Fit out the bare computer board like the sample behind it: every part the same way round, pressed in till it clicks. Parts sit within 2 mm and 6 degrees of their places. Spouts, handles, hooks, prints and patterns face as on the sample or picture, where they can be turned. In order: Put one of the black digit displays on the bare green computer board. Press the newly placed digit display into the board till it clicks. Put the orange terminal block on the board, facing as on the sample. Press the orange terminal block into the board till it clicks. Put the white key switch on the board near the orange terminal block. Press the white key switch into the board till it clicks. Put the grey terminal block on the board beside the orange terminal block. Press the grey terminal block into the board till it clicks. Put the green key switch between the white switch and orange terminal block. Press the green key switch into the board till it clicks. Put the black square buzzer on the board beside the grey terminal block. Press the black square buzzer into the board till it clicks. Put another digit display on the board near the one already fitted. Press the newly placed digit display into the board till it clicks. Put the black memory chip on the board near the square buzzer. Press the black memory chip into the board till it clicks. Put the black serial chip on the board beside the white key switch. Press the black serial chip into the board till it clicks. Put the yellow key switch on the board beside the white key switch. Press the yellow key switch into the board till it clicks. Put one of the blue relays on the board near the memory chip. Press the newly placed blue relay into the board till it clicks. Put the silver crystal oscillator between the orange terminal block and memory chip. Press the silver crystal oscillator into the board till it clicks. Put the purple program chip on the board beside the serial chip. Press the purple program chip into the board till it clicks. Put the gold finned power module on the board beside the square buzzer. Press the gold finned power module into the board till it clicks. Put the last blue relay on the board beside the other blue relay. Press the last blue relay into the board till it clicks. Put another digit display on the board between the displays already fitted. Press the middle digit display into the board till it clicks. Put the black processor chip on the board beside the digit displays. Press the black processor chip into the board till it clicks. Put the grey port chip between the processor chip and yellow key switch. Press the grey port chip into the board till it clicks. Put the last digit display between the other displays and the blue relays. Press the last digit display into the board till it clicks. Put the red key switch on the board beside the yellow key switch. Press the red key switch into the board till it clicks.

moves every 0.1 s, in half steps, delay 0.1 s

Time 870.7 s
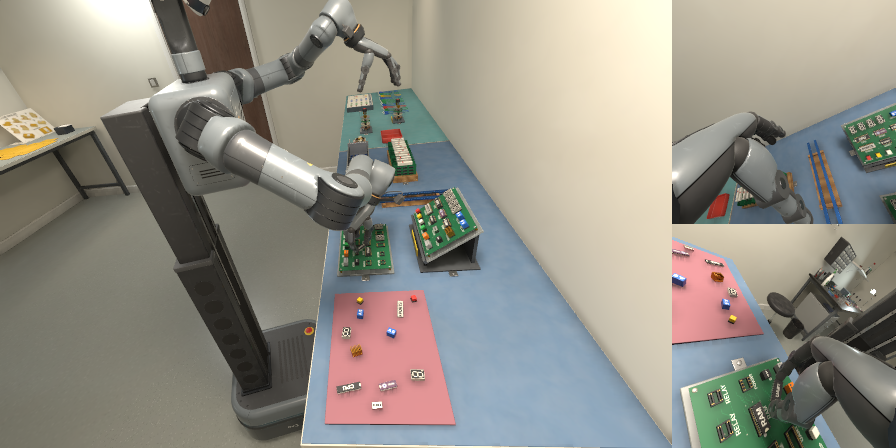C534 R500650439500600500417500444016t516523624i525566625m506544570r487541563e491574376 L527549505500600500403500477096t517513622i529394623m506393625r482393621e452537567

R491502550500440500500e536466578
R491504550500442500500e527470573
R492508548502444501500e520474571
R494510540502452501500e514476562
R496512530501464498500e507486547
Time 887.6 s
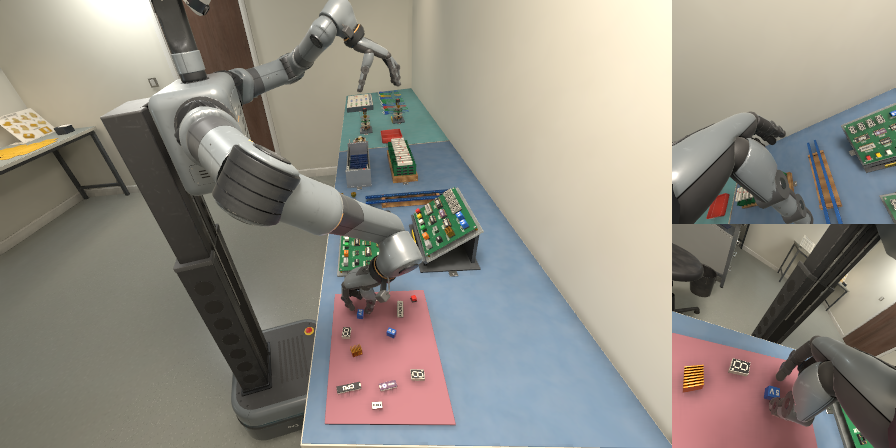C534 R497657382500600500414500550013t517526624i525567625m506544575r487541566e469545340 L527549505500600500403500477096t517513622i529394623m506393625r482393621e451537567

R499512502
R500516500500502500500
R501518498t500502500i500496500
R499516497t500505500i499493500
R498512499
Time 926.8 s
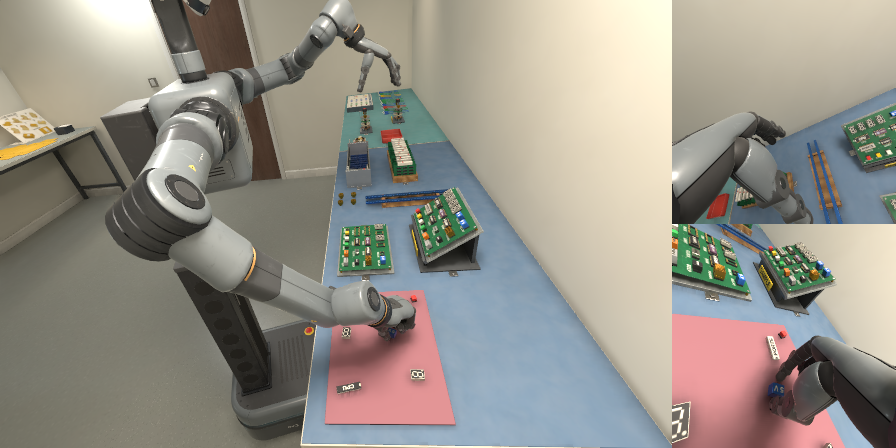C534 R514660365500600500578500563010t517528624i525565625m506544575r487540567e441546329 L527549505500600500403500477096t517513622i529394623m506393625r482393621e451537567

Rt500505500i500494500
R500502500t500505500i500494500
Rt500502499i500497499
Rt501506498i500494498m500500498r500500498
R500498500t501510496i499491496m500500497r500500497
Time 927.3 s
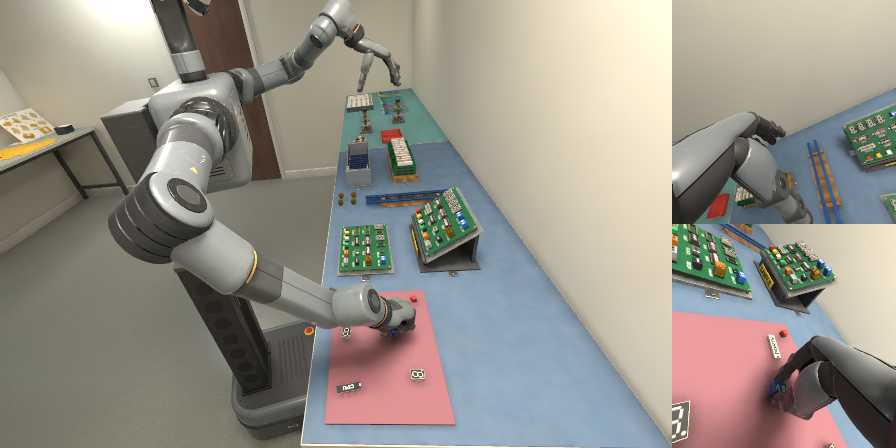C534 R514661365500600500578500563003t517532624i525560625m506544575r487540567e441547329 L527549505500600500403500477096t517513622i529394623m506393625r482393621e451537567

R499486502500498500500t501511497i499490496m500500497r500500497
R501470509500492500500t501511497i499489496m500500497r500500497
R502456530500478500500t502511497m500500497r500500497
R504450550500462500500t503511497m500500497r500500497
R505456563501450498500m500500497r500500497e540468512
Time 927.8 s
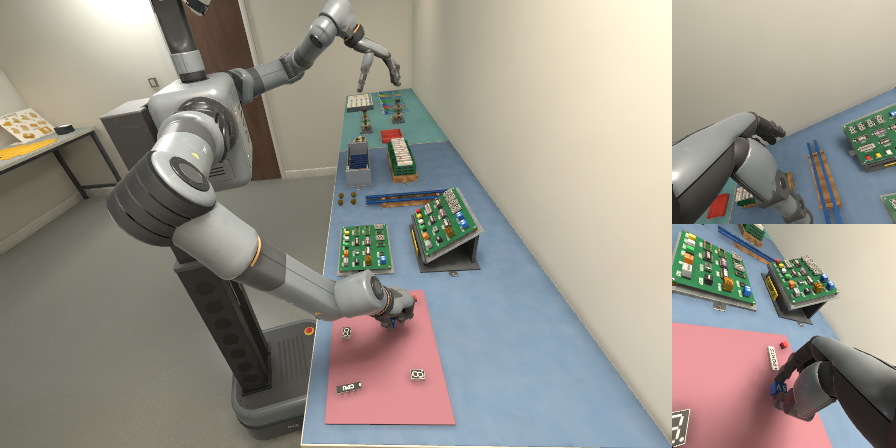C534 R515654369500600500570500572001t515534623i525559625m506544570r487540562e444541330 L526549505500600500403500477096t517513622i529394623m506393625r482393621e452537567

R505470572502442501500e538502511
R499486576501438503500m500500497r500501497
R499492576501436503500
R500496578501436503500m500500497
R504498580501436503500r500501499
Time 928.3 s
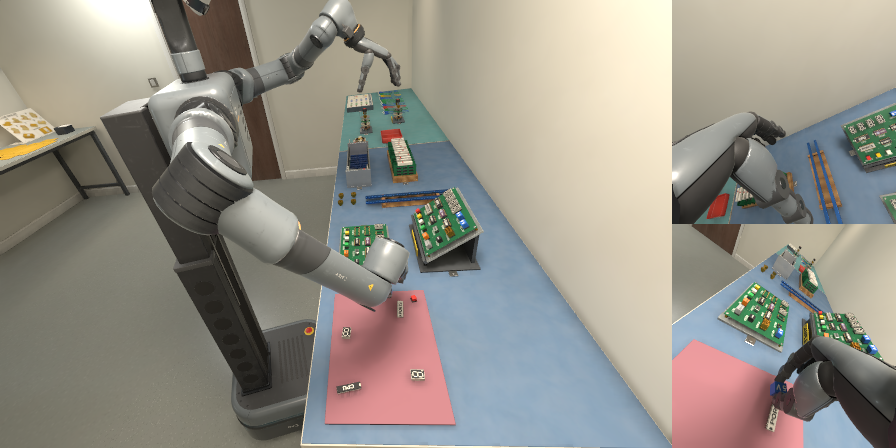C534 R515648389500600501521499598001t516534623i525559625m506544566r487541558e455541333 L527549505500600500403500477096t517513622i529394623m506393625r482393621e451537567

R504498580500436500500
R504498580500436500500t503510497m500501499r500501499
R504500580501436503500
R504500580501436503500
R504500580500438500500
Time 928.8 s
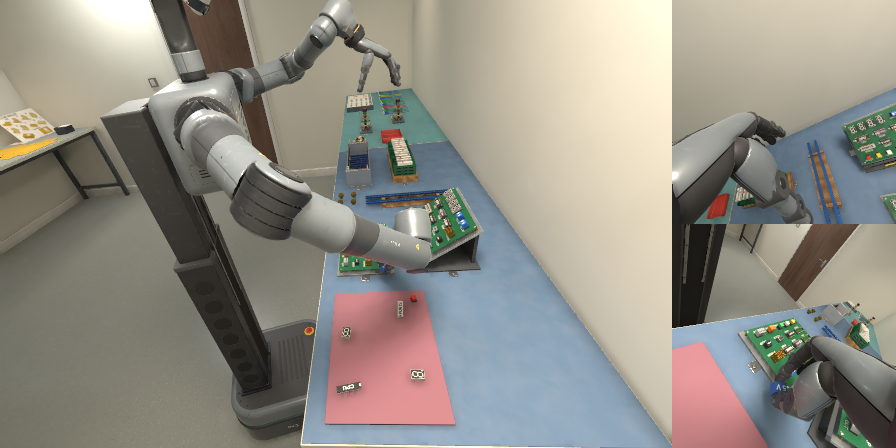C534 R516648411499600501461499592002t516534623i525559625m506545564r486542556e472552342 L527549505500600500403500477096t517513622i529394623m506393625r482393621e451537567

R502502579500438500500
R502506579500438500500
R501510577500440500500
R502514566500448500500
R503518552500458500500
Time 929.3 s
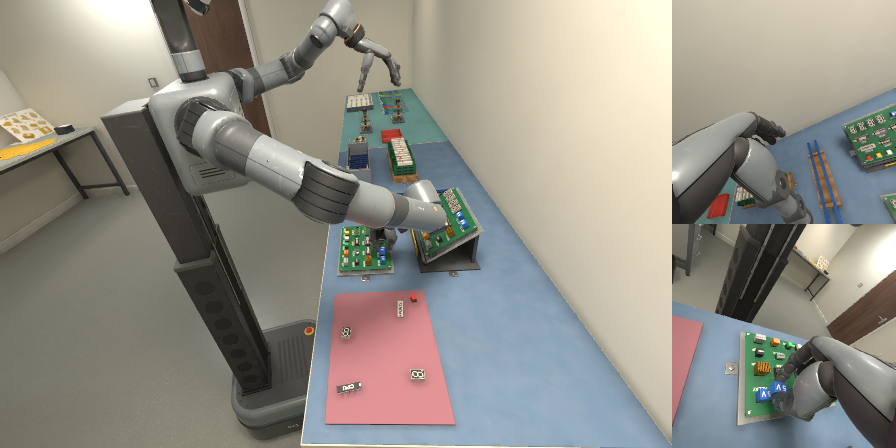C534 R517650432498600500416498555002t516534623i525559625m506545564r486542556e489562362 L527550505500600500403500477096t517513622i529394623m506393625r482393621e451537567

R501524532500474500500
R498524516500488500500
R499516504500496500500
Rt504510497
hold
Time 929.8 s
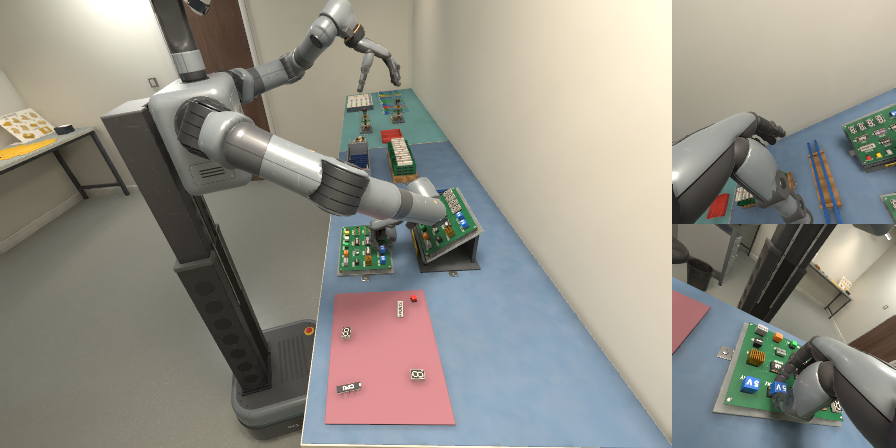C534 R517655438498600500408498540002t516534623i525559625m506545564r486542556e494567375 L527549505500600500403500477096t517513622i529394623m506393625r482393621e451537567

hold
R499502502500504500500
R497506501499508502500
R497508501
R499506502
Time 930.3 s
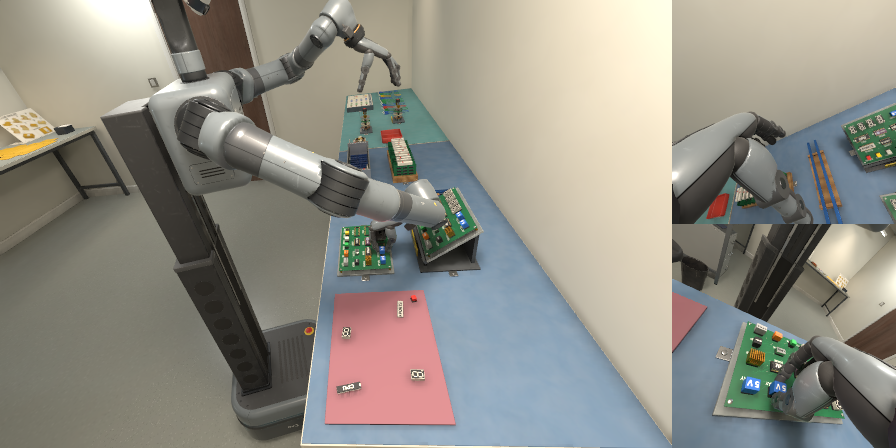C534 R517656438497600500409498542002t517534623i525560625m506545564r486542556e494567374 L527550505500600500403500477096t517513622i529394623m506393625r482393621e451537567

R499506502
R500506500
hold
R499504497
hold
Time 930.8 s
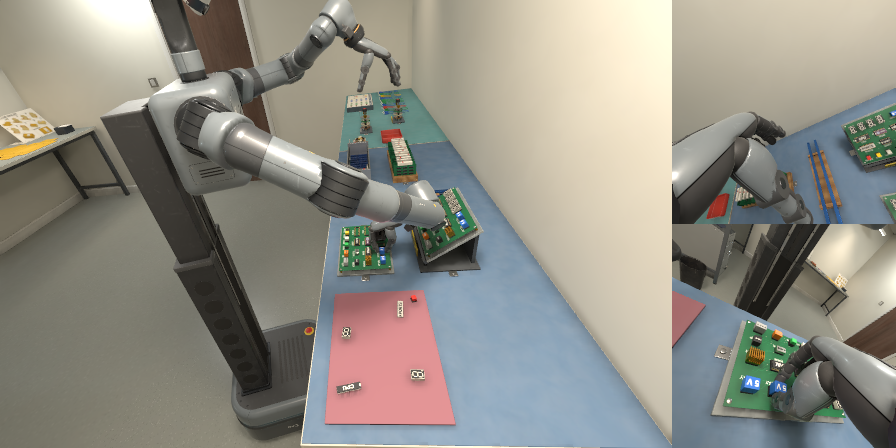C534 R517657439497600500410497543002t517534623i525560625m506545564r486542556e493568375 L526549505500600500403500477096t517513622i529394623m506393625r482393621e451537567

hold
R499500497
R500494500502500501500
R501492498506494500500
R501492496511490500500
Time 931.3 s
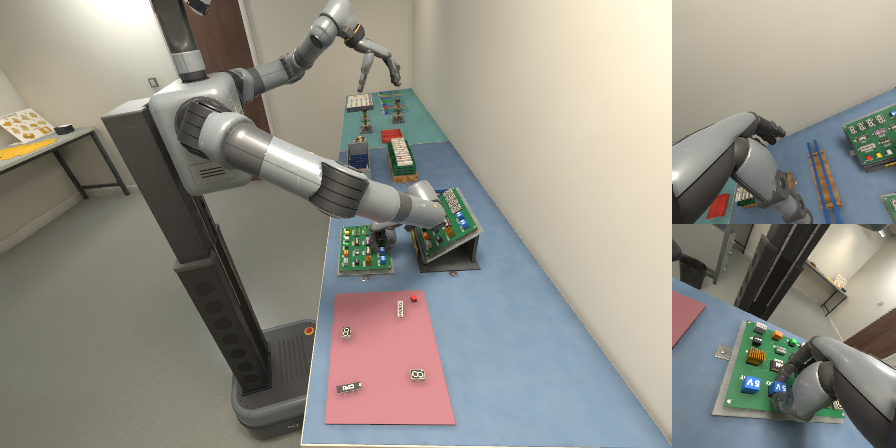C534 R517657438497600500410497543002t517534623i525560625m506545564r486542556e493568375 L527550505500600500403500477096t517513622i529394623m506393625r482393621e451537567

R501496498508492501500
hold
R500500500
hold
hold
R499500502494498498500
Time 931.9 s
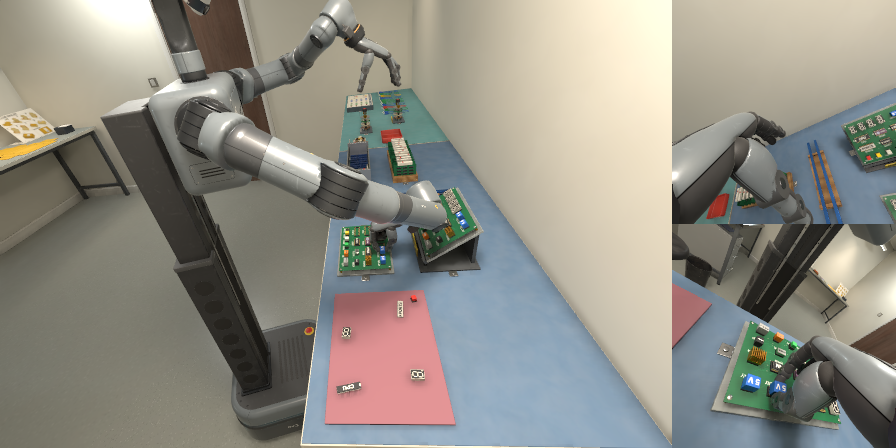C534 R517656438496600505408495538002t517534623i525560625m506545564r486542556e493568374 L527550505500600500403500477096t517513622i529394623m506393625r482393621e451537567

R499502504490496499500
R499504504
R499504502
R498506499498500499500
R498506499
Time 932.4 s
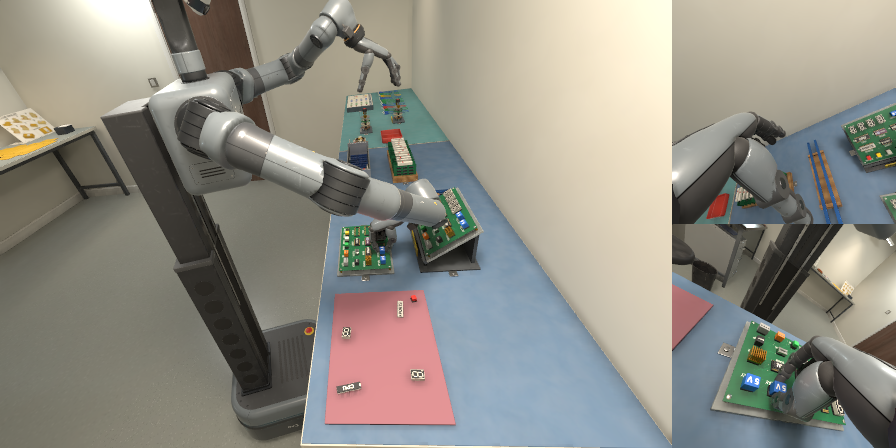C534 R517657439497600501407497536002t517534623i525560625m506545564r486542556e494568376 L527550505500600500403500477096t517513622i529394623m506393625r482393621e451537567

R500504500
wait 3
Rt501505499i500494498
Rt499500500i500499500
R500500500t500499500i500501500
Rt500498500i500502500
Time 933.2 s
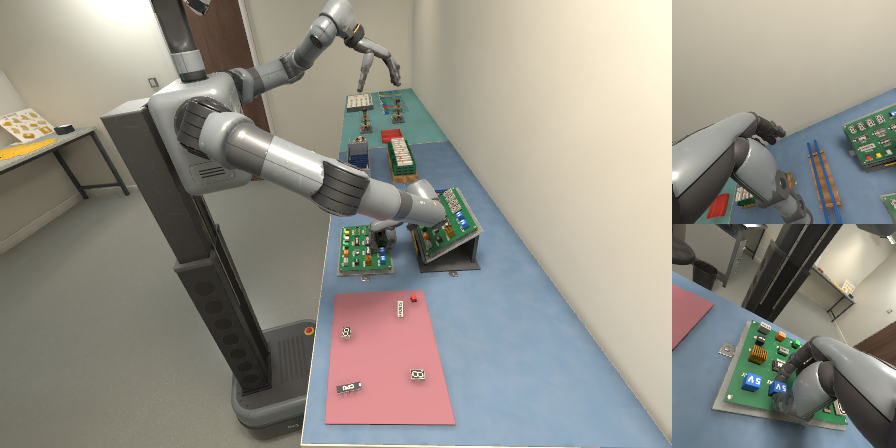C534 R517657438497600500407497536004t517533623i525560625m506545564r486542556e494568377 L527549505500600500403500477096t517513622i529394623m506393625r482393621e451537567

Rt501498500i500502500
R500496500t500497500i500503500
R500488500t500498500
R500480500t500498500m500499504r500499504
R504480499i500501500m500500506r500498506
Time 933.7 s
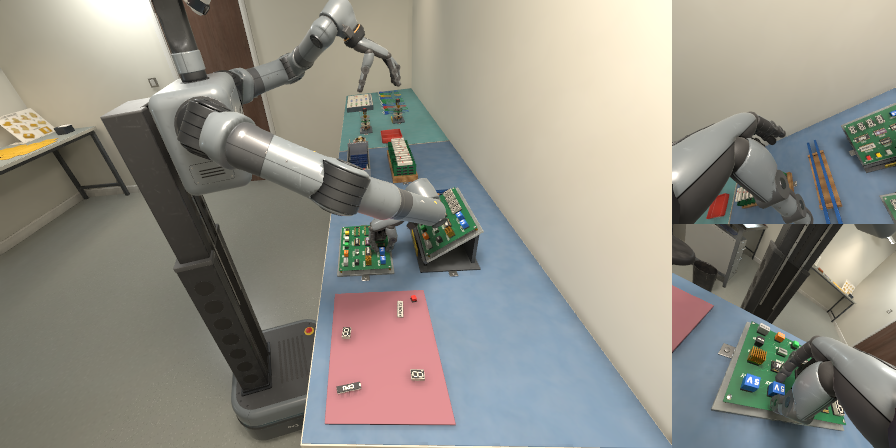C534 R517656438497600500407498536009t517529624i525564625m506545564r486542557e494567376 L527550505500600500403500477096t517513622i529394623m506393625r482393621e451537567

R513484498501500498500m500500506r500498507
R520490497499500496500m500500506r500499506
R523498495m500499505
R515508499499500497500m500499504
R504516501r500500501
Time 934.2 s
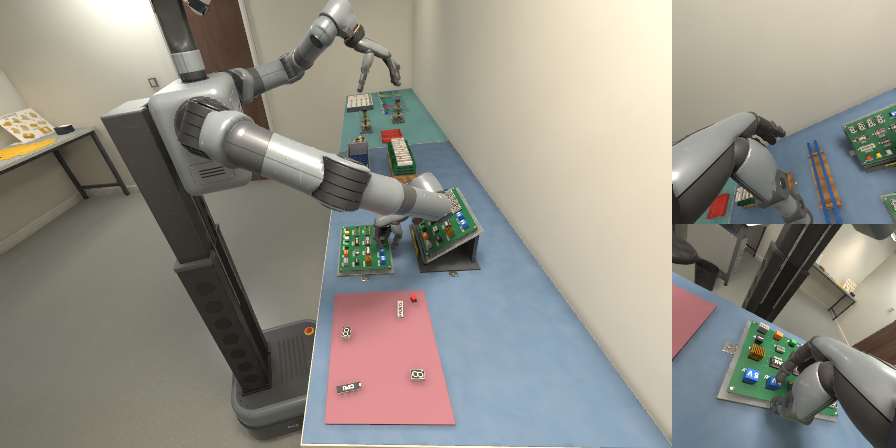C534 R521653438499600500407500536009t517529623i525565625m506544573r487540566e495565376 L527549505500600500403500477096t517513622i529394623m506393625r482393621e451537567

R497522501m500500501r500500501
R496532501
R498532499i500503501
R503530497i501506502
Ri501508503
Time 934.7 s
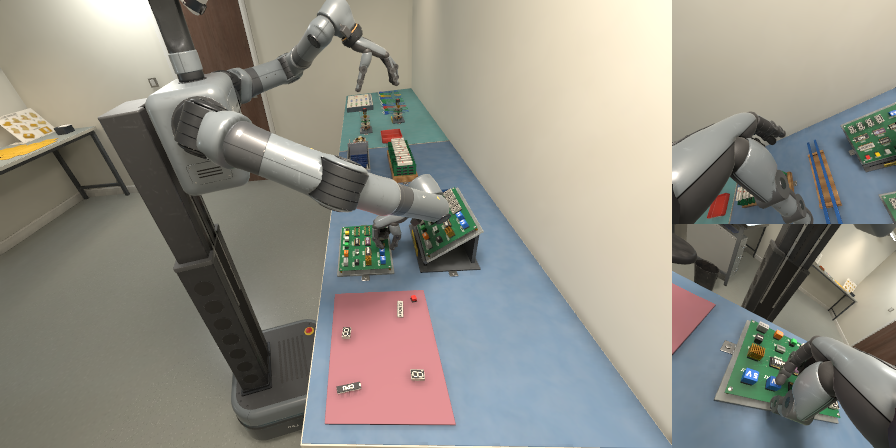C534 R520654438499600499407499536006t517529623i525559623m506544575r487540566e495567378 L525549505500600500403500477096t517513622i529394623m506393625r482393621e451537567

R506528496i501509503
R504526495i501510504
R504514495i501511504
R505500491t500496500i502515504
R502488471t500491500i502521502
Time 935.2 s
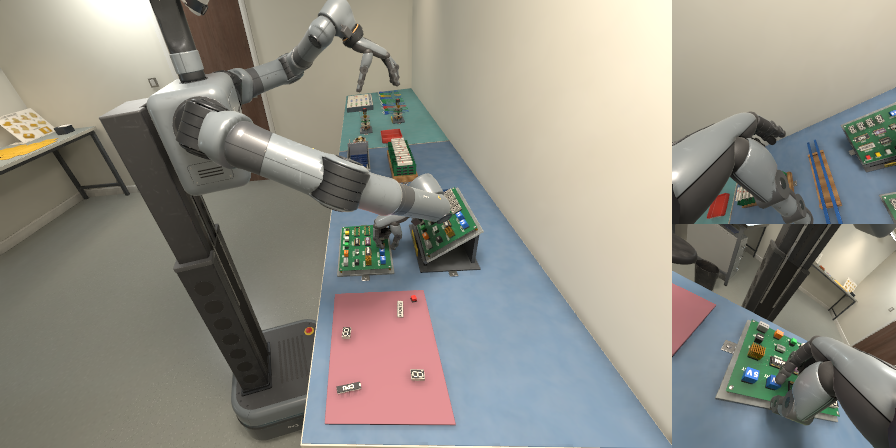C534 R521654438499600499407500536008t517528624i525562625m506544575r487540567e495566378 L526549505500600500403500477096t517513622i529394623m506393625r482393621e451537567

R498478444t500492500i502520501
R499476413501498498500i501505499
R498482389i500494499
R502490378500498500500i499491499e472470439
R506498375e470470445
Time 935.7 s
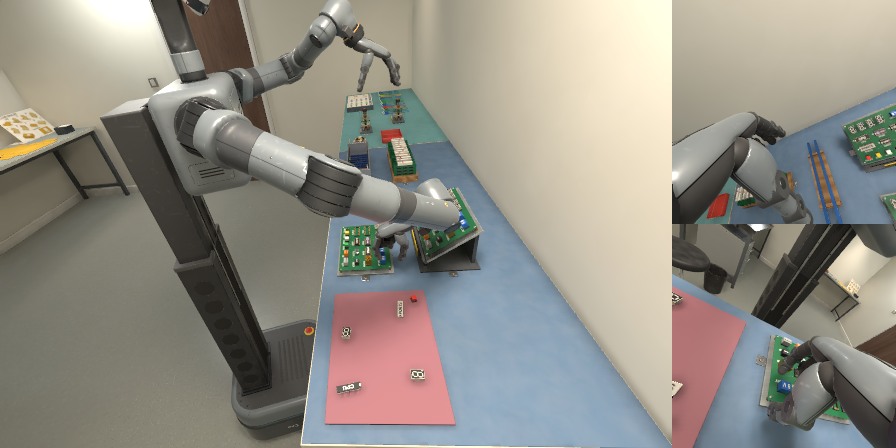C534 R521649420500600499406501535024t517520624i526578626m506544575r487540567e491560365 L526549505500600500403500477096t517513622i529394623m506393625r482393621e451537567

R506500373499496502500
R504500372
R503500372500498500500
R503500372500498500500
R502502374500496500500
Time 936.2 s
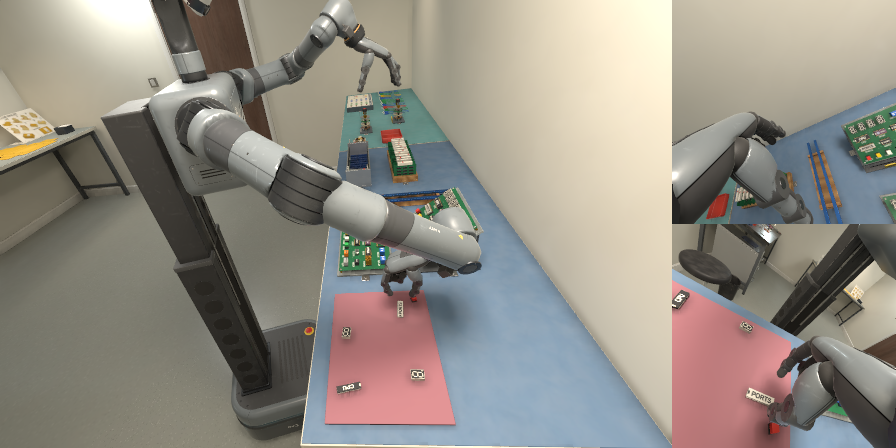C534 R523649382500600500406500533022t517520624i526573625m506544575r487540567e482554352 L527549505500600500403500477096t517513622i529394623m506393625r482393621e452537567

R504504374
R505508377498498499500
R503514382498498499500
R502526403498498499500
R500534428
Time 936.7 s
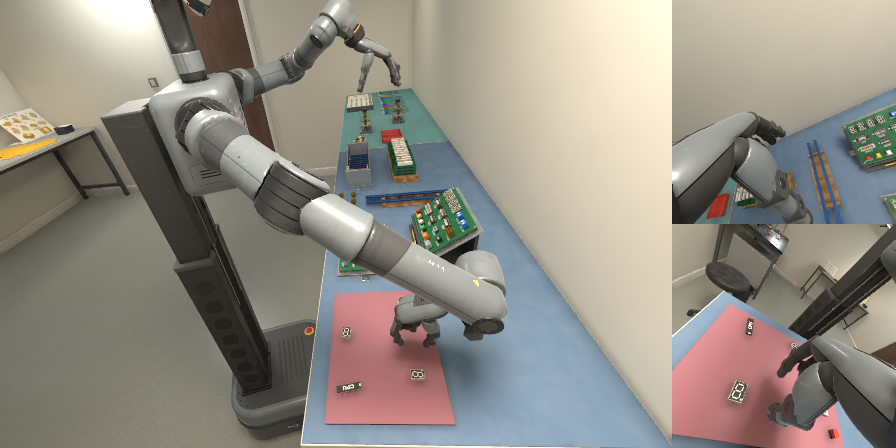C534 R524651351499600501405499531022t517520624i526573625m506544575r487540567e478555348 L527549505500600500403500477096t517513622i529394623m506393625r482393621e451537567

R502534458498498499500
R502528484
R501516496
hold
R500500500
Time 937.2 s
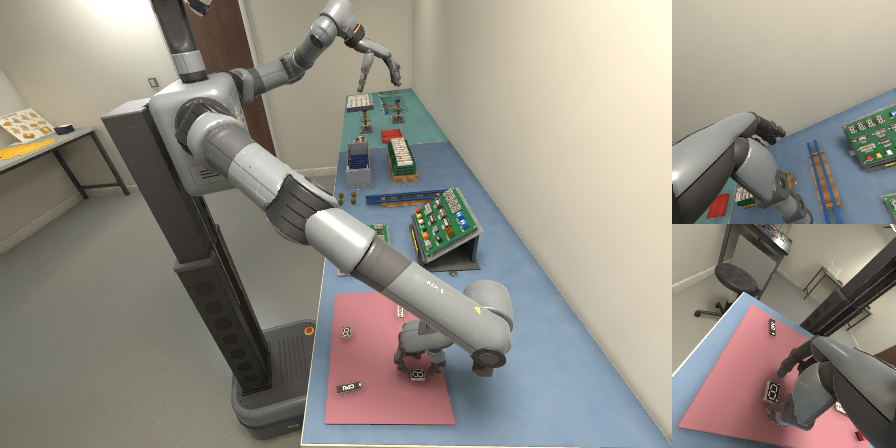C534 R524658340499600500405499530022t517520624i526573625m506544575r487540567e480563352 L527550505500600500403500477096t517513622i529394623m506393625r482393621e451537567

hold
R500502500
R499508502
R499516502t500502500i500496500
R500518500t500504500i500494500
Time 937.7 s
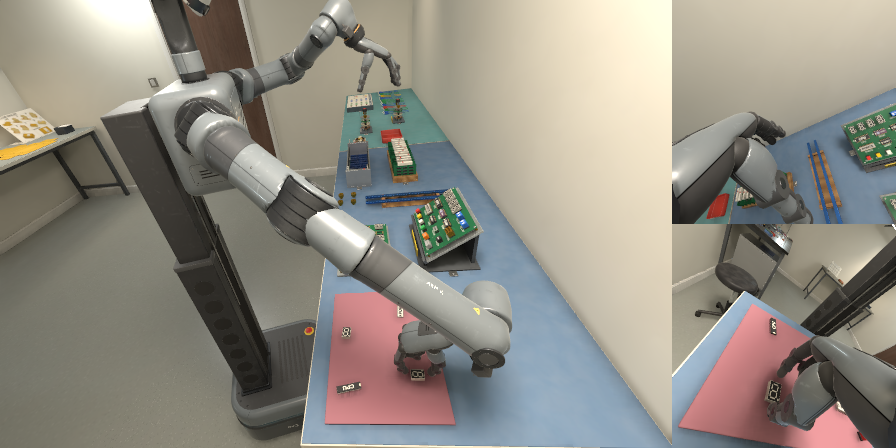C534 R524659340500600500405500530022t517520624i526573625m506544575r487540567e480564352 L527549505500600500403500477096t517513622i529394623m506393625r482393621e451537567

R500516500
Rt500504500i500494500
Rt500504500i500494500
R498500499t500504500i500494500
Rt500502500i500497499
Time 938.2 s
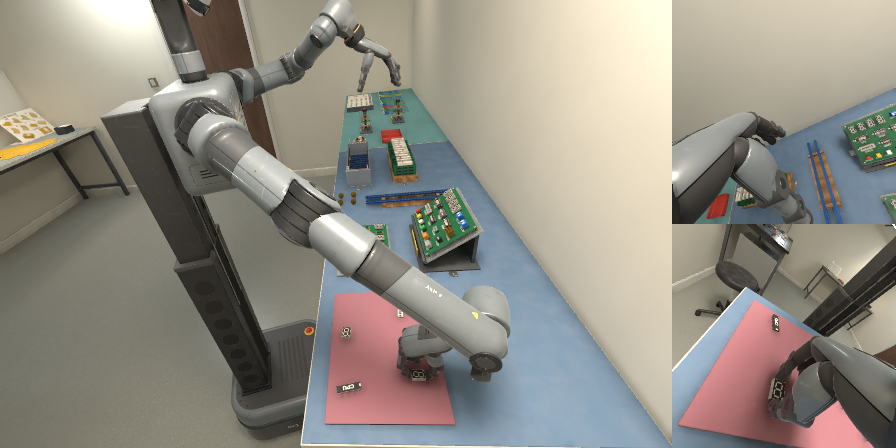C534 R524662340499600500405500530014t517524624i525565626m506544575r487540567e480566354 L527549505500600500403500477096t517513622i529394623m506393625r482393621e451537567

R500498500t501506499i500494498m500500498r500500498
R502486501t501511497i499491496m500500497r500500497
R500470506500504500500i499490497m500500497
R498456525500518500500t501512498i499489497m500500497r500500497
R497448545500532500500t502511498m500500497r500500497
